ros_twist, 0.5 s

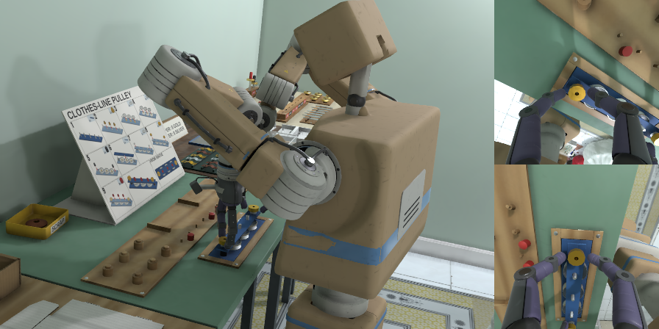R 297 -112 48, 0 0 -100, -98 -22 0, 34, tips 0 -25 146, 0 25 146. L 257 96 49, 0 0 -100, 72 -69 0, 34, tips 0 25 146, 0 -25 147. Base. Camera -325 1147 635, 44 -84 -32, -87 -49 9

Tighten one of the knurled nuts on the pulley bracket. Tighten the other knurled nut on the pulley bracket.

right_twist: {linear: {x: 0.001, y: 0.000, z: 0.000}, angular: {x: 0.00, y: 0.00, z: 2.06}}
right_gripper: {position: 0.034}
right_thumb: {thumb_x: 0.000, thumb_y: 0.000, thumb_z: 0.000}
right_index: {index_x: 0.000, index_y: 0.000, index_z: 0.000}
left_twist: {linear: {x: 0.001, y: 0.000, z: 0.000}, angular: {x: 0.01, y: 0.00, z: 2.08}}
left_gripper: {position: 0.034}
left_thumb: {thumb_x: 0.000, thumb_y: 0.000, thumb_z: 0.000}
left_index: {index_x: 0.000, index_y: 0.000, index_z: 0.000}
cmd_vel: {linear: {x: 0.000, y: 0.000}, angular: {z: 0.000}}
